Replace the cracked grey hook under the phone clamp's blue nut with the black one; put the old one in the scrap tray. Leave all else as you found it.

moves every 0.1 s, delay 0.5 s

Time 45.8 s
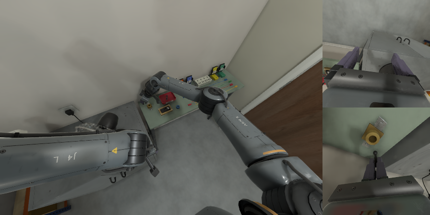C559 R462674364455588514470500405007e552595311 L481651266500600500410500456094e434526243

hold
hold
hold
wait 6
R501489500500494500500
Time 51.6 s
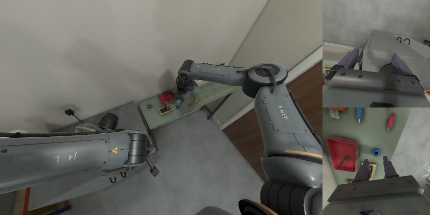C559 R531669355497600496575500434040e584570314 L481651266500600500410500456094e434527243

hold
hold
hold
R500499500500477500500
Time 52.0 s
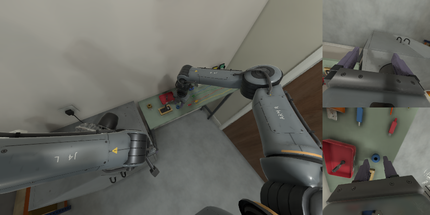C559 R532674356500600500578500437040e584572314 L481651266500600500410500456094e434527243

R500500500500454500500
R500500500500446500500e495486501
R500500500500446500500
R500500500500446500500e498496500
R500500500500445500500e502502500
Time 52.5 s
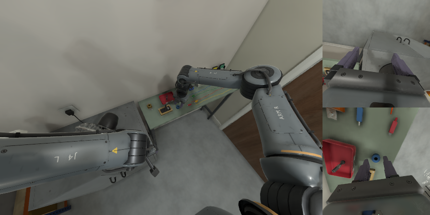C559 R532674356500600500578500437040e583573314 L481651266500600500410500456094e434527243

R500499500500446500500
R500499500500446500500e500500500
R500500500500446500500
R501501500500446500500e502501500
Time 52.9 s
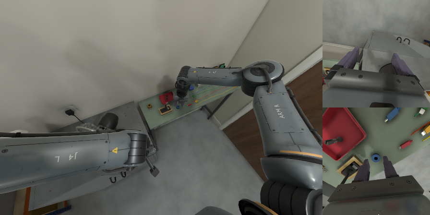C559 R532674356500600500600500508040e581568315 L481651266500600500410500456094e434527243

R500500500500446501500
R500502500500448500500e500503500
R498507500500460500500
R498513500500474500500
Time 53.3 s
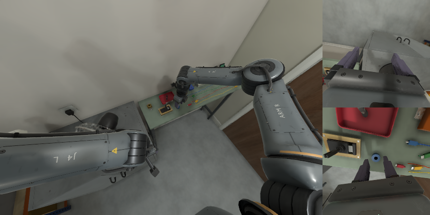C559 R531673356500600500561500579040e581568314 L481651266500600500410500456094e434526243

R499514500500481500500
R500513500500482500500
R500509500500482500500
R500505500500483500500
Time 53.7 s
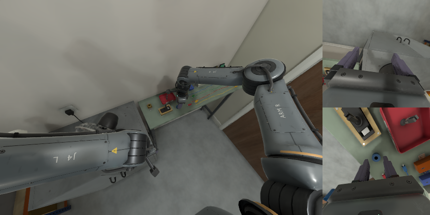C559 R532674356500600500484500599040e581568314 L481651266500600500410500456094e434526243

R500502500500490500500
R500500500500497500500
R500500500
R500500500500500500460
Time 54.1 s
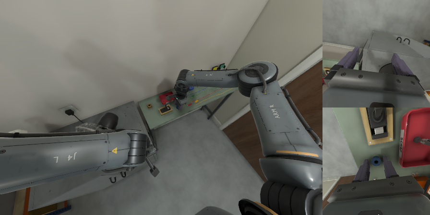C559 R531679356500600500451500587040e579570315 L481651266500600500410500456094e434526243

hold
hold
hold
hold
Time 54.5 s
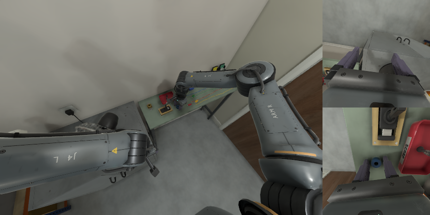C559 R531681356500600500438500578040e578570315 L481651266500600500410500456094e434526243

hold
hold
hold
R500489500500493500500
R498477500500486500500
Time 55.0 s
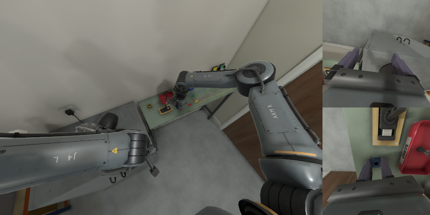C559 R531681356500600500438500578027e578570315 L481651266500600500410500456094e434526243

R491466498500483500500
R483460495500483500500
R471462492499483500500
R463471490499483500500
R458484488500483500500
R460495489500484500500
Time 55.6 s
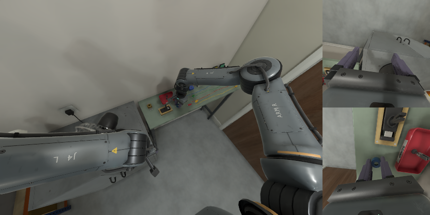C559 R530674356500600500428500569027e579566315 L481651266500600500410500456094e434526243

R474505493500490500500
R488511497
R497511499
R500507500
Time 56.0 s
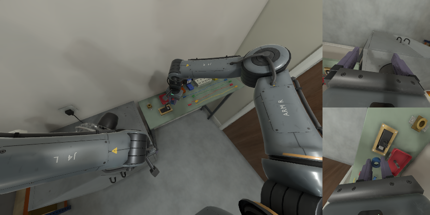C559 R517659352500600500412500548027e573556314 L481651266500600500410500456094e434526243

hold
R500502500
R500501500
hold
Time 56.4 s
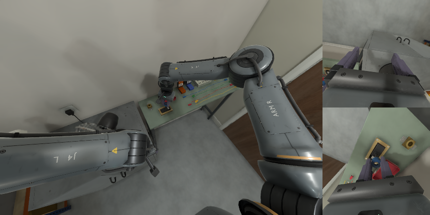C559 R507662349500600500407500536027e563557314 L481651266500600500410500456094e434526243

hold
R500501500
R500503500
R500506500
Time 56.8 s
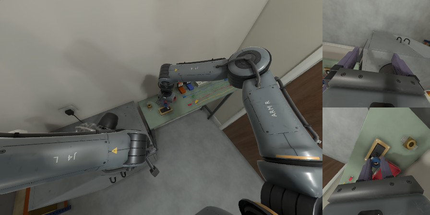C559 R507663349500600500407500537027e563558314 L481651266500600500410500456094e434526243

R500508500
R500512500503500501500
R500515500506500503500
R501515499507500504500
R501511499507500504500
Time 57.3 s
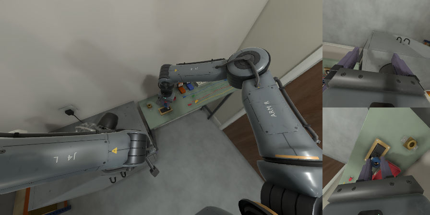C559 R507664349500600500407500537027e563559314 L481651266500600500410500456094e434526243

R500506499
R500503499
R500503500
hold
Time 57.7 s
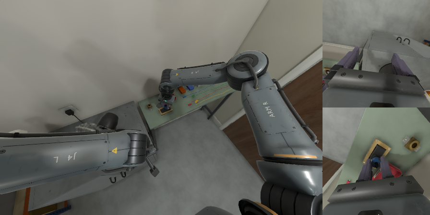C559 R507670349497600506407495536027e564561315 L481651266500600500410500456094e434526243

R500502500499500499500
R500502501497500498500
R500502501494500497500
R500501501491500496500
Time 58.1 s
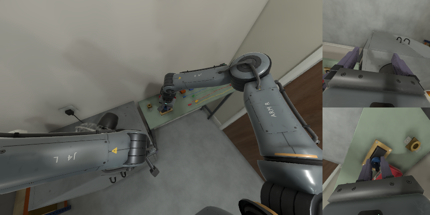C559 R507672349494599511407491536027e568563315 L481651266500600500410500456094e434526243

R500502500494500497500
R500502500498500498500
hold
hold
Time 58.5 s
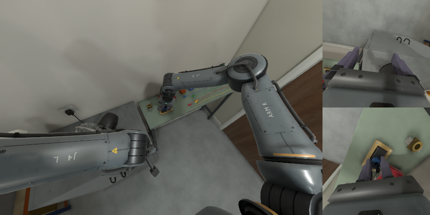C559 R507673349496600507407494536027e566563315 L481651266500600500410500456094e434526243

R500501500
R500502500500504500500
R500502500500523500500
R500501500500543500500
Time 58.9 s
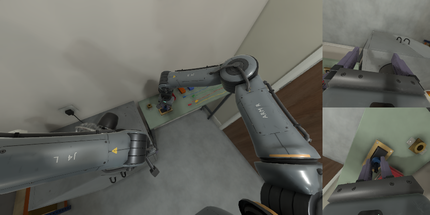C559 R507674349500600500407500537027e561565315 L481651266500600500410500456094e434526243

R500501500500552500500
R500501500500554500500
R500501500500553500500
R500501500500553500500
R500501500500554500500
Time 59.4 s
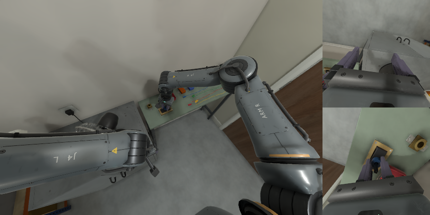C559 R507674349500600500414500550027e561566315 L481651266500600500410500456094e434526243

R500501500500554500500e504510499
R500501500500553500500
R500501500500553500500
R500501500500554500500e501505500
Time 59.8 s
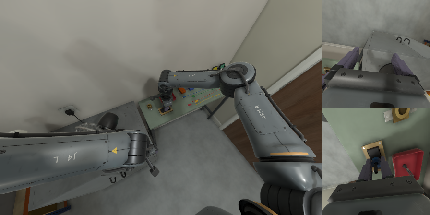C559 R507674349500600500476500597027e564572316 L481651266500600500410500456094e434526243

R501501500500553500500
R501501500500553500500e501500500
R501501500500554500500
R501501500500553500500e501500500
